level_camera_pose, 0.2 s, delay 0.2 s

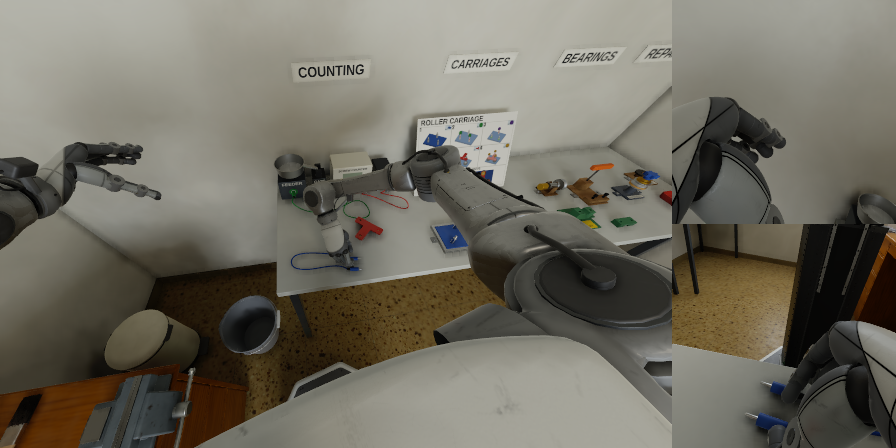R 54 653 389, 44 90 1, 1 0 -100, 11, tips 16 31 122, 18 70 123, 7 47 80, -11 43 71. L -392 289 371, 51 63 59, 60 24 -77, 104, tips 9 10 133, 25 -112 135, 7 -113 135, -11 -113 131. Base. Camera 676, 0 78 63, 100 0 0
R513663347544590501501500400011t500500500i500500500m500500500r500500500 L402572343551563559560524423104t500500500i500500500m500500500r500500500 B500500500

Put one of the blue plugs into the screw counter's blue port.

R515669347544590501501500400006t500504500i500496500
